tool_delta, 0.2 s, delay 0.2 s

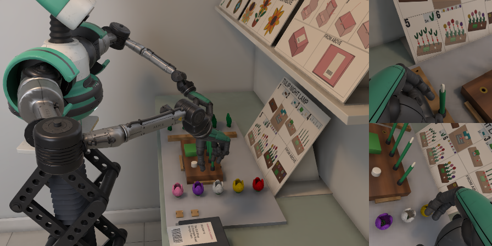R 59 568 998, 0 100 0, 65 0 76, 47, tips 15 16 125, 24 77 125, 6 78 126, -10 40 66, -21 39 59. L 58 649 1466, -5 85 -52, -100 0 9, 13, tips 15 -27 124, 15 -67 125, 6 -43 74, -10 -41 66, -22 -39 60. Base. Camera 723, -1 40 91, 100 2 0

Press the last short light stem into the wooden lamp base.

R500500500500500500501t501500500i500500500m500501500r500500500l500501499 L500500523501500501501t500500500i500501500m500500500r500500500l501500500 B500500500
